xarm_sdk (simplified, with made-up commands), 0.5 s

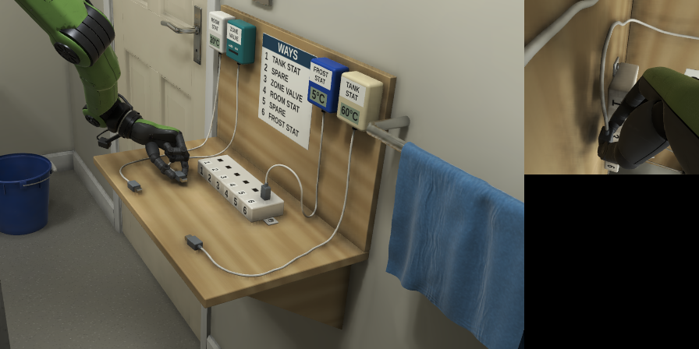R -9 -573 22, -86 12 -50, -14 -99 1, 4, tips 15 33 124, 15 61 125, 7 43 69, -10 40 61. Camera -1047 122 621, 67 -61 -43, -65 -76 6
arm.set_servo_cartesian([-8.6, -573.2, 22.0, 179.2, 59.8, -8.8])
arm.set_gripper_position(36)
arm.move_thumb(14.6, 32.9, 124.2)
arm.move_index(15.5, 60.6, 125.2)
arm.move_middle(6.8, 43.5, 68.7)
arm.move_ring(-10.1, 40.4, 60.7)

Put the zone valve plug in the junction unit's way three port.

arm.set_servo_cartesian([27.2, -574.7, 50.3, 169.2, 56.8, -19.7])
arm.set_gripper_position(0)
arm.move_thumb(16.7, 47.2, 120.1)
arm.move_index(17.3, 47.4, 120.5)
arm.move_middle(6.9, 43.5, 63.8)
arm.move_ring(-10.1, 42.0, 56.0)
